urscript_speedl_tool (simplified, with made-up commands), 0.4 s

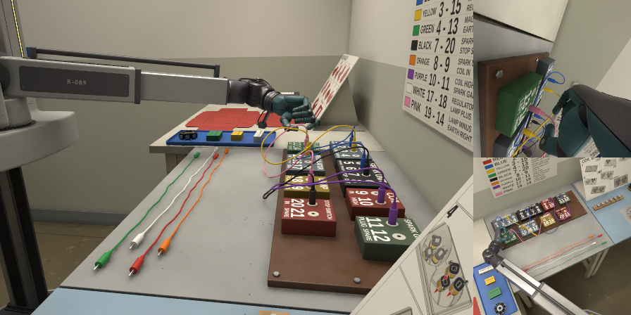R 174 220 936, 3 33 -94, 100 -4 2, 6, tips 18 30 104, 18 66 105, 6 36 85, -8 30 76, -18 32 69. Base. Camera 314, -1 30 95, 100 2 0

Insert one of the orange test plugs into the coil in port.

speedl(in_tool([-0.087, -0.009, -0.044, 0.00, 0.00, 0.00]), a=5)
rq_move(239)
set_thumb([0.000, 0.000, 0.000])
set_index([0.000, 0.000, 0.000])
set_middle([0.001, 0.001, 0.003])
set_ring([0.000, 0.001, 0.004])
set_little([-0.001, -0.001, 0.003])
set_base([0.000, 0.000, 0.000])
